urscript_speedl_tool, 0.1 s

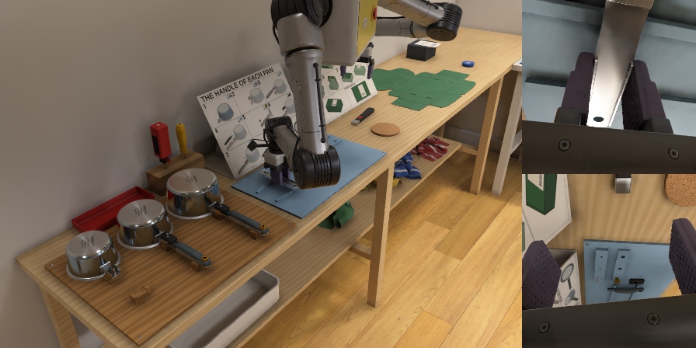R 341 683 1887, -6 99 -12, 91 0 -42, 94. L 26 834 1376, 1 100 0, 66 0 75, 27. Base. Camera 865, -2 51 86, 100 4 0

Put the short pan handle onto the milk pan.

speedl(in_tool([0.000, 0.000, 0.000, 0.00, 0.00, 0.00]), a=5) # right
rq_move(0) # right
speedl(in_tool([-0.016, -0.095, -0.107, 0.00, 0.00, 0.00]), a=5) # left
rq_move(254) # left
set_base([0.000, 0.000, 0.00])
